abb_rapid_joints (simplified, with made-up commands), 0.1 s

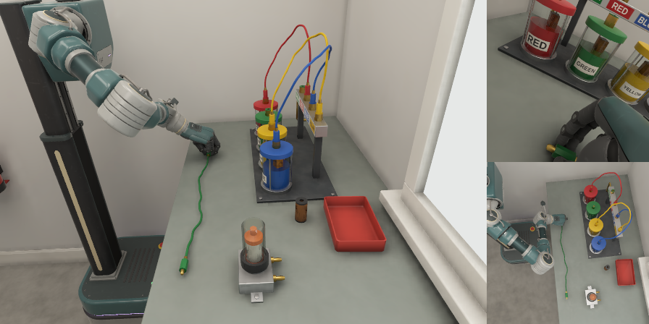R joints 62 43 -114 124 -3 -70 118, 412 -37 817, 13 22 -97, 99 -5 12, 10, tips 16 34 124, 24 59 125, 7 60 125, -10 41 61, -21 39 56. Torso joints 744. Base. Camera 539 -1080 1356, 0 87 -49, 100 -2 -5
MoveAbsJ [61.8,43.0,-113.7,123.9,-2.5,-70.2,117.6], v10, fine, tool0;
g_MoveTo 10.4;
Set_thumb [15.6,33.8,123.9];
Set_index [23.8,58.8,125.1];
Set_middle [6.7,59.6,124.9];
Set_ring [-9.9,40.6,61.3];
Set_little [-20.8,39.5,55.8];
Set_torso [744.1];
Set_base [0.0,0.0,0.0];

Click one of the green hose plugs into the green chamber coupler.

MoveAbsJ [61.7,43.0,-113.7,123.8,-2.6,-70.2,117.6], v10, fine, tool0;
g_MoveTo 0.0;
Set_thumb [17.6,57.5,114.1];
Set_index [21.6,45.1,120.3];
Set_middle [5.9,46.8,119.0];
Set_ring [-9.9,40.6,59.5];
Set_little [-20.0,39.5,55.0];
Set_base [-0.1,0.0,0.0];
